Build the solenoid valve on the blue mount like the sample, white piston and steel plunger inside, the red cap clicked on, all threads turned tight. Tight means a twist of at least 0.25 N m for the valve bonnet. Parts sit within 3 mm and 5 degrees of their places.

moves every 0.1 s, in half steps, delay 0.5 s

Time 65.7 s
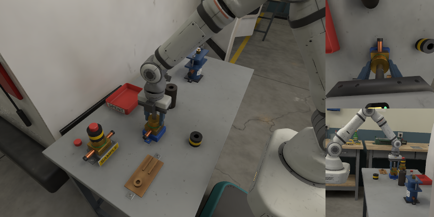C543 R497629368499600500581501441049e560506345

R502500498
R502500498498504498500
hold
hold
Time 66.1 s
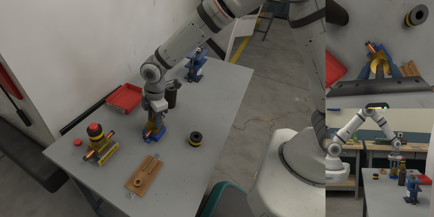C543 R497629368499600500541500409050e560506345

R502498498500516498500
R502498498500530498500
R500500498498524500500
hold
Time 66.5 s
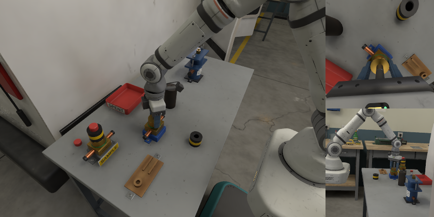C543 R498629368500600500530500405049e560506345

hold
R502500498498504498514
hold
hold
